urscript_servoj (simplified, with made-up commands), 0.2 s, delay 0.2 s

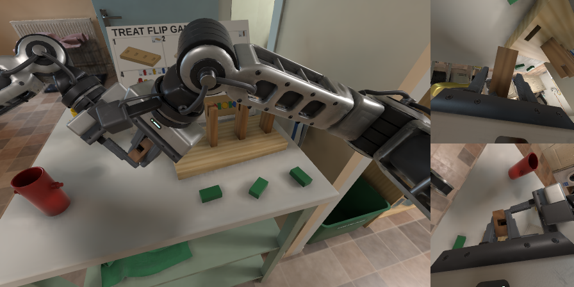R joints 78 15 -67 112 -105 79 -56, 371 102 138, 15 57 -81, 48 68 56, 18. L joints 74 47 -64 99 -63 85 82, 412 107 113, -24 -60 -76, 56 -73 40, 58. Torso joints 346. Base. Camera 123 -7 376, 74 -6 -67, -9 -100 0
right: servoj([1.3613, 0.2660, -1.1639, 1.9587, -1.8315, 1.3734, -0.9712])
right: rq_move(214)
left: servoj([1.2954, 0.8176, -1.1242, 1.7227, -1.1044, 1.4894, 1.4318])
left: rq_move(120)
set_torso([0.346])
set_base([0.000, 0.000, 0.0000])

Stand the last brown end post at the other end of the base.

right: servoj([1.3613, 0.2668, -1.1636, 1.9598, -1.8321, 1.3731, -0.9712])
right: rq_move(236)
left: servoj([1.3308, 0.8307, -1.1030, 1.6840, -1.0706, 1.5460, 1.4166])
set_base([0.000, 0.000, 0.0001])
